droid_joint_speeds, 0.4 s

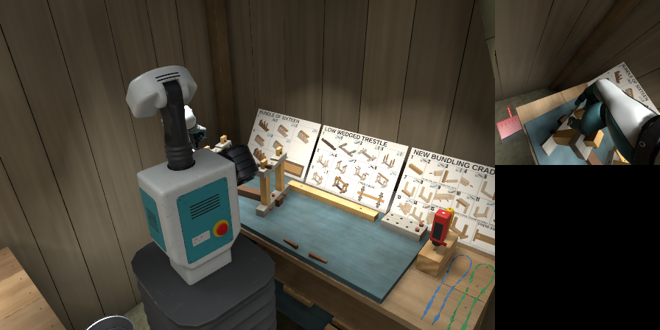R joints 53 10 67 -19 -90 36, 634 -389 257, 1 -2 -100, 68 -74 2, 15, tips 15 26 124, 15 68 126, 6 43 74, -10 40 66, -21 39 59. Torso joints 422. Base. Camera -743 345 960, 71 -53 -47, -62 -78 -7

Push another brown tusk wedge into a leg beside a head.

[0.01, 0.17, 0.03, 0.56, 0.14, -0.64, 0.84, 0.000, 0.000, 0.000, 0.000, 0.000, 0.000, 0.000, 0.000, 0.000, 0.000, 0.000, 0.000, 0.000, 0.000, 0.000, 0.000, 0.000, 0.000, 0.000]
